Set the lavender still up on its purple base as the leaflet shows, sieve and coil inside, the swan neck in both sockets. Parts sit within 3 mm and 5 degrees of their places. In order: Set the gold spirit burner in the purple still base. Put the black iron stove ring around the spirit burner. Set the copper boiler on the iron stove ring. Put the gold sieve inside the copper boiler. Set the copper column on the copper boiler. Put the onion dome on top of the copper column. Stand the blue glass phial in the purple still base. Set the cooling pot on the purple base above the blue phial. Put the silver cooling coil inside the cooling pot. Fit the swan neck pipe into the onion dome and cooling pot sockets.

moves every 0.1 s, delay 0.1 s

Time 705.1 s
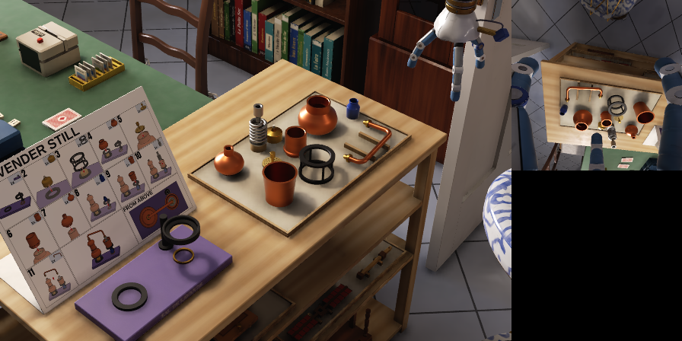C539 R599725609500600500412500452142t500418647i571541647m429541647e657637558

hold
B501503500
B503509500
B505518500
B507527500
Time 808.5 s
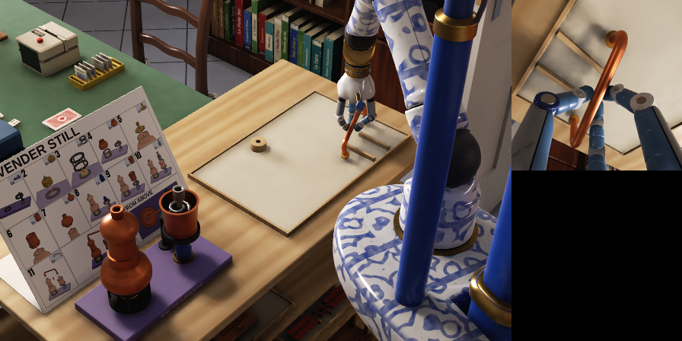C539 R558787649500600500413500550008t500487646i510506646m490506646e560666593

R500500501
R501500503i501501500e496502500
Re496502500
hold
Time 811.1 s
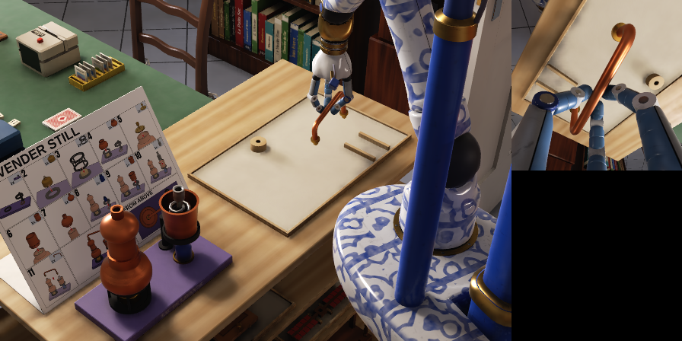C539 R541762632498600498415499553012t500485647i512507646m488507647e559649570

R464480463498501502500t500502499
R465481463497502502500
R465482464497502501500
R464482464498502501500
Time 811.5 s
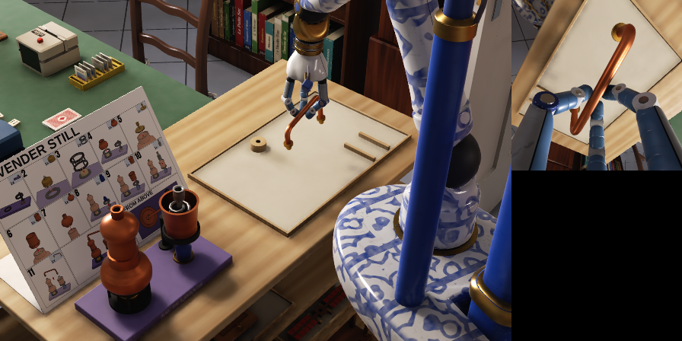C539 R524753614496600495417499555012t500486646i512507646m488507647e560645559

R464482463498502502500
R465481463497502502500t500501500
R465482464m499500499
R464482463498501501500i501500500
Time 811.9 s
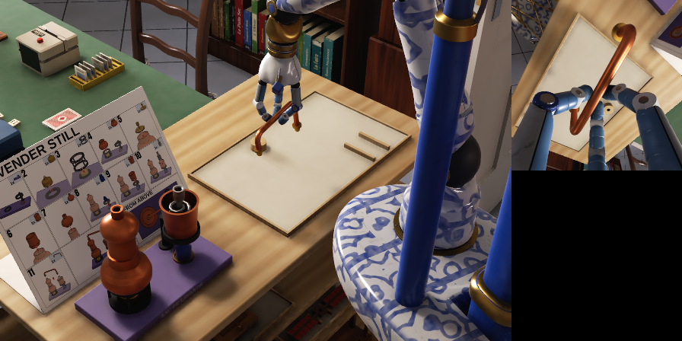C539 R510746601494600493418499557012t500486646i512507646m488507647e561642552

R465482463498502502500
R465483463497502502500
R464483464497502502500
R464483463i500499500e490502490
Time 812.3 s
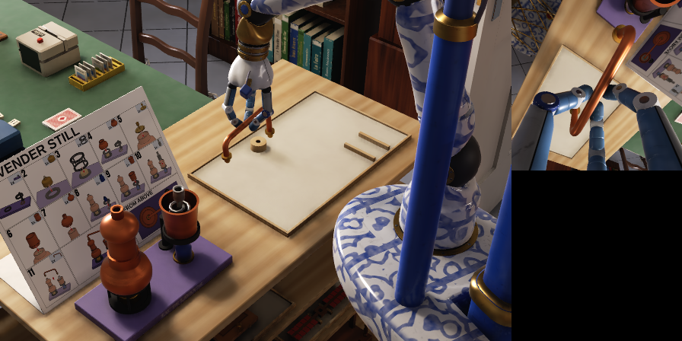C539 R495738585492599491420499560013t500486647i513508646m487507646e560642547

R465483463498501502500m500500501e489503490
R465483463498502502500
R465483464498502502500
R465484463498502502500
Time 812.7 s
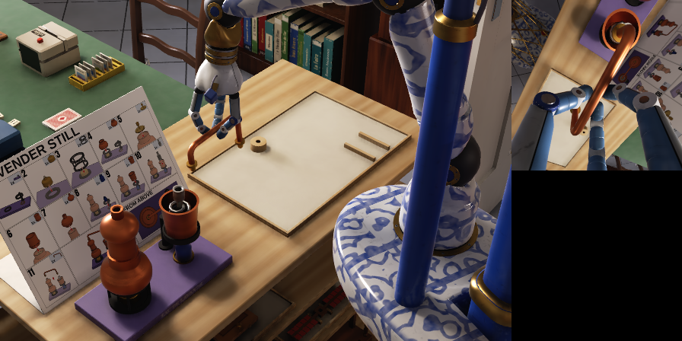C539 R480731569490599488421500561013t500486647i513507647m487508647e555643543

R464484462498502501500
R464485463498502501500i499499500
R465488464498501502500
R468492467498501502500t500501499
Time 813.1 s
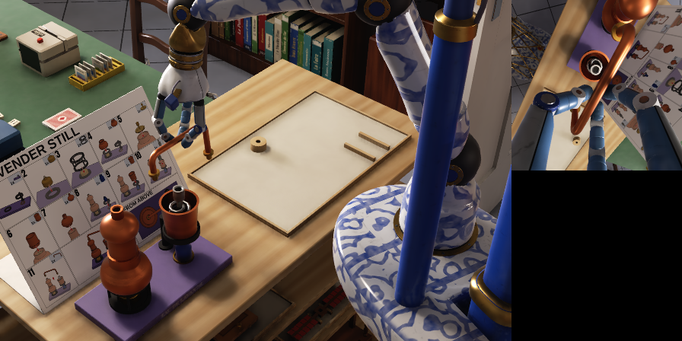C539 R462724551489598486423500564013t500486647i513507647m487508647e547646541

R478500476498501502500
R487507487
R495506495
hold
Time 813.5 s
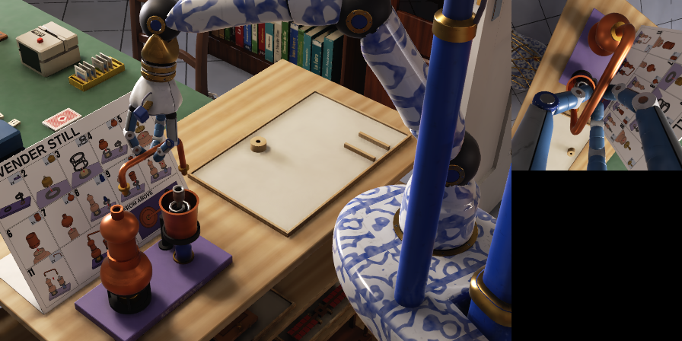C539 R452723540487598484424500565013t500486646i512507647m487508647e540650538

hold
Rt500501500
hold
hold
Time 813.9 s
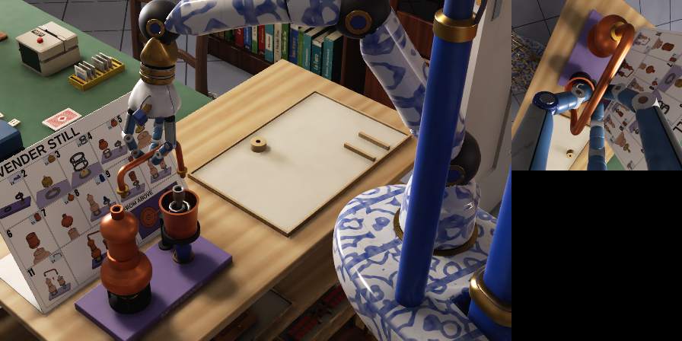C539 R452724540486598484424500565013t500486646i512507647m487508647e540650538

R501500501
hold
hold
hold
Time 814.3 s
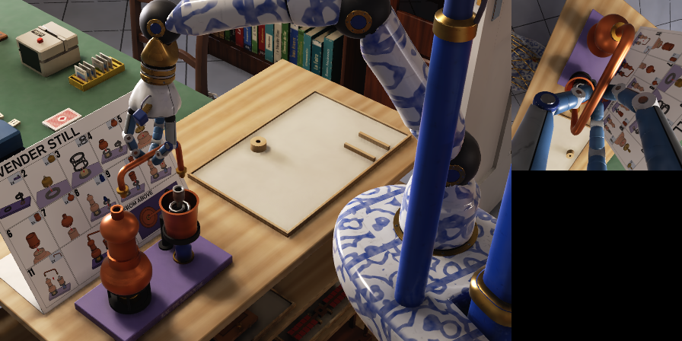C539 R452724540486598484424500565013t500486647i512507647m487508647e540650538

R499504499501503502500
R497509498503505503500
R497511497504506504500
R497510497503506504500
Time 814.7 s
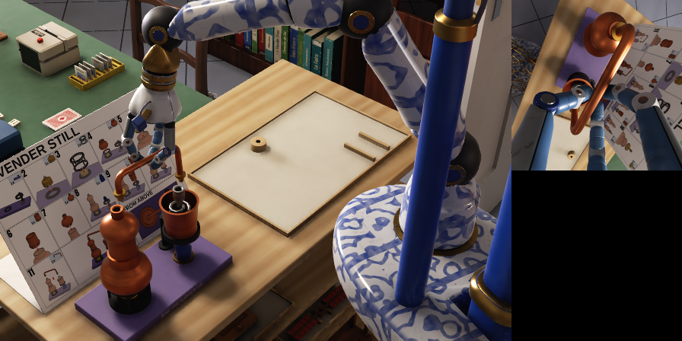C539 R451726539484598487427497568013t500486647i512507647m487508647e541650538

R499506498i500499499
hold
hold
hold
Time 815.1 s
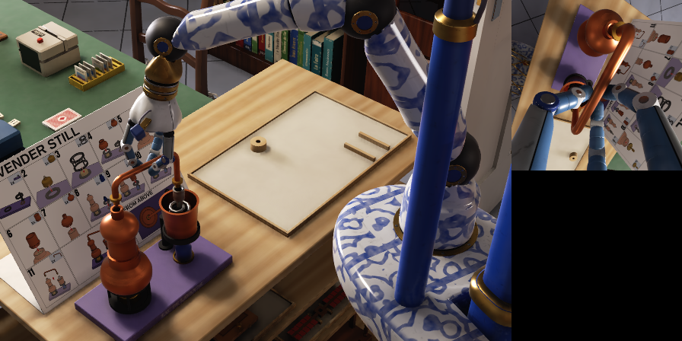C539 R450729539480597490430493571013t500486647i512507646m487508647e542649536

R500499500
hold
R500499500500500499500
R500499500499500498500
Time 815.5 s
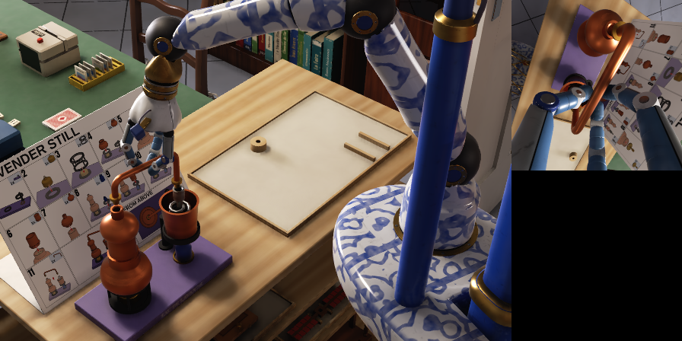C539 R450729539480597490430493571013t500486647i512507646m487508647e542649536

R500501500
R500504500i500500501
R499505499501500499500
R498504497503500498500
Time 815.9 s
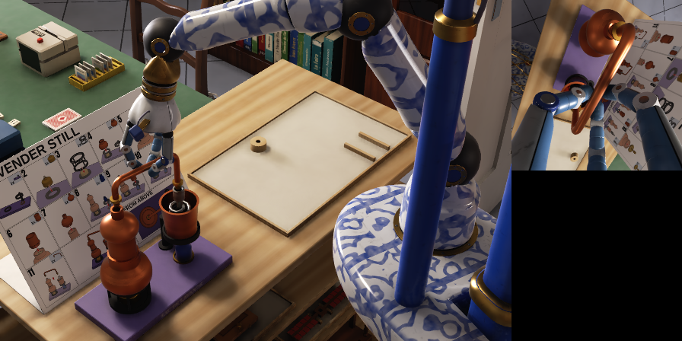C539 R450730539481598489430495571013t500486647i512507646m487508647e540650536

R498503498m501499499
R500504499501500499500
R501505500
R500505500
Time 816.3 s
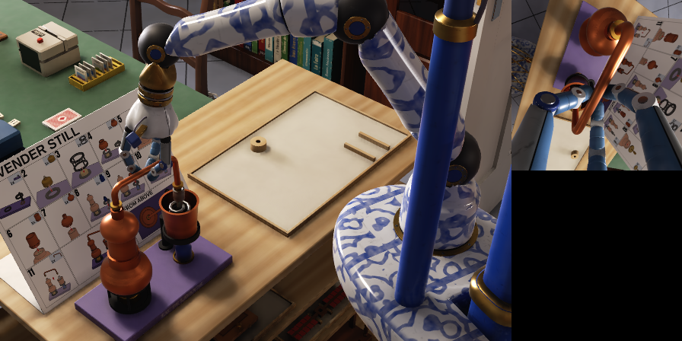C539 R450732538484598492430494571013t500486647i512507647m488508647e539651535

R500503500
hold
Rt500501499
hold
Rt500499500i502501500m499499500
Rt500492500i506504500m493503500
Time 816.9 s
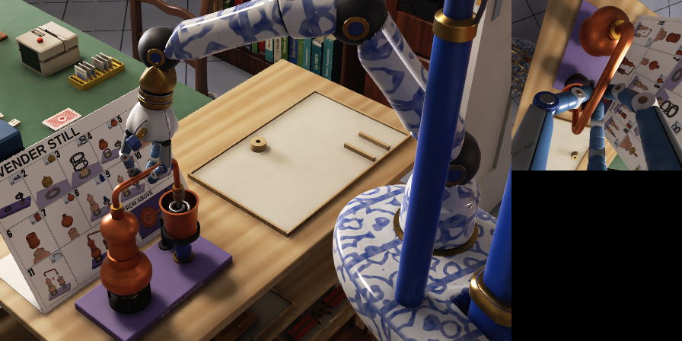C539 R450733538484598492430494571013t500486646i512507647m488508647e538651535

R500500500t500485499i511507499m486506499
Rt500481499i514508499m483509499
Rt500482500i516509500m484510500
Rt500485501i516509500m486509501
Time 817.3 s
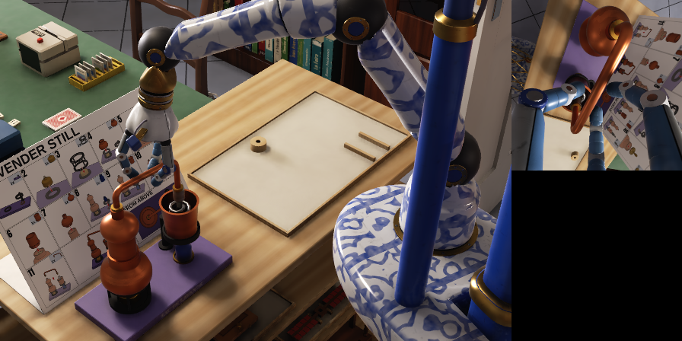C539 R450733538484598492430494571037t500472646i521513646m477512646e538651535

hold
hold
hold
hold
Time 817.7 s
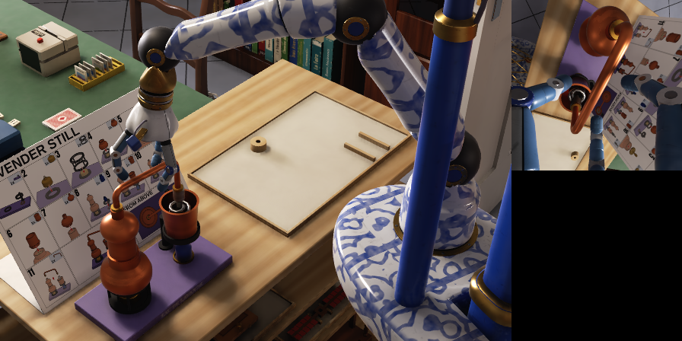C539 R450733538484598492430494571068t500457647i536521646m464521647e538651535

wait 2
R501498500
R502491501
R503483501
R507475501
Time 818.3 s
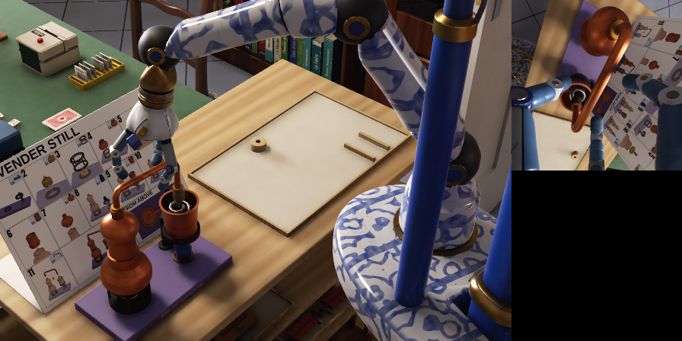C539 R450732538484598492430494571070t500457647i537522646m463521647e539651536

R512470500
R520466499
R526465496
R529466495
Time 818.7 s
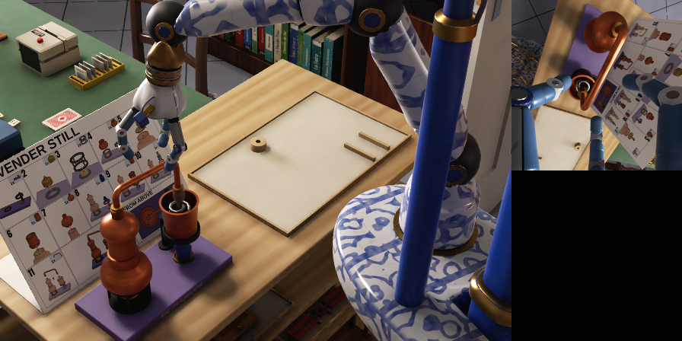C539 R455720538483598492430494572070t500457647i537522646m463521647e546647536

R528469495
R522476496
R516483497
R508491499
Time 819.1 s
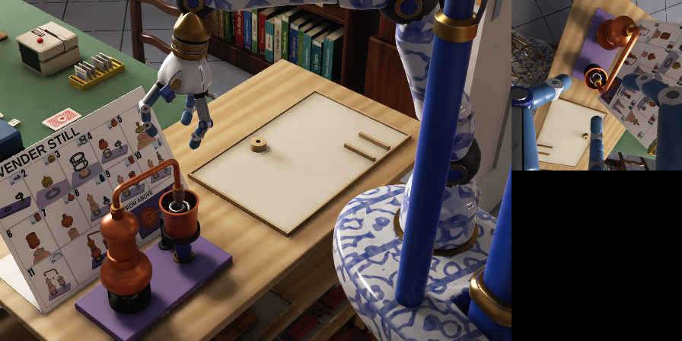C539 R466707536483598492430494572070t500457647i537522646m463521647e558642535

R503497500
hold
hold
hold
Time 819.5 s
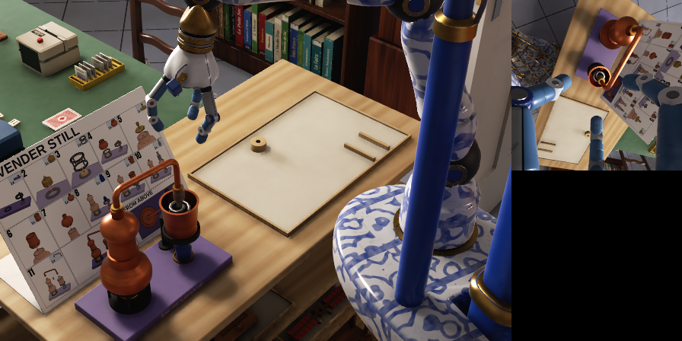C539 R468705536484598492430494571070t500457647i537522646m463521647e560641535

hold
hold
hold
hold
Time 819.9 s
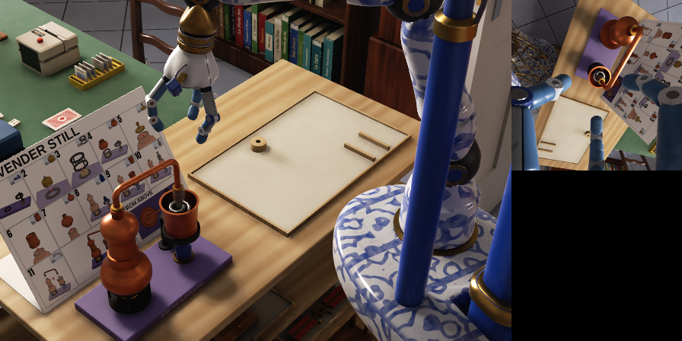C539 R468705536484598492430494571070t500457647i537522646m463521647e560641535

hold
hold
hold
hold
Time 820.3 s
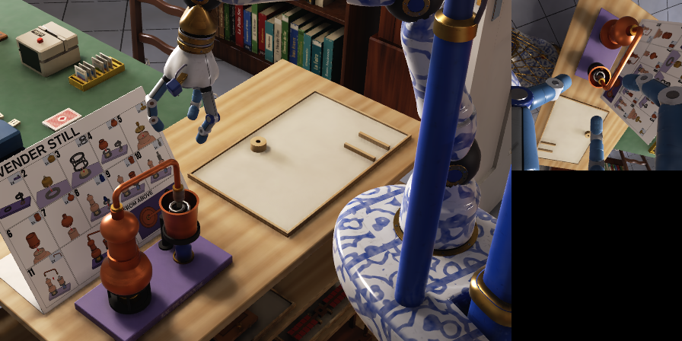C539 R468705536484598492430494571070t500457647i537522646m463521647e560641535

done
